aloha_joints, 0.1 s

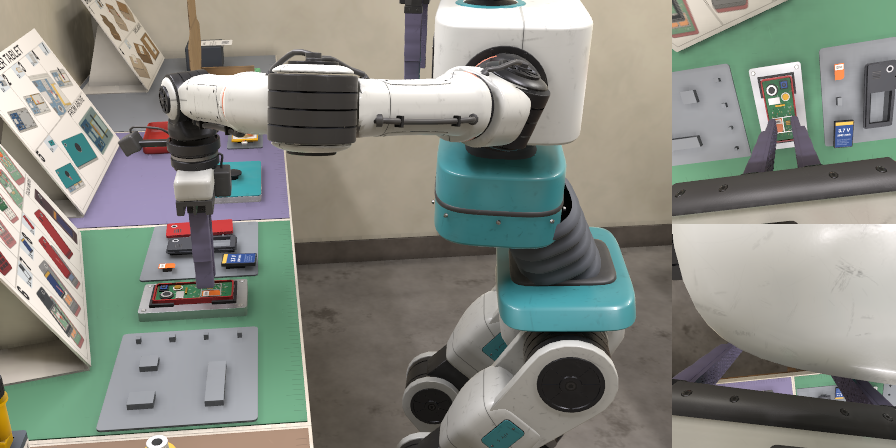R joints 127 32 -69 131 -39 96 -72, 184 -104 1059, 0 0 -100, 0 100 0, 128. L joints 109 53 -114 106 -81 80 65, 446 267 849, 0 0 -100, 26 -97 0, 23. Torso joints 276. Base. Camera 88 1206 1371, 16 -90 -41, -99 -17 -1
[1.910, 0.932, -1.984, 1.859, -1.417, 1.388, 1.134, 0.18, 2.221, 0.564, -1.211, 2.284, -0.688, 1.677, -1.264, 1.00, 0.276, 0.000, 0.000, 0.000]

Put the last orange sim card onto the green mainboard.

[1.876, 0.802, -1.953, 1.721, -1.385, 1.389, 1.124, 0.18, 2.220, 0.565, -1.211, 2.285, -0.688, 1.678, -1.265, 1.00, 0.276, 0.000, 0.000, 0.000]
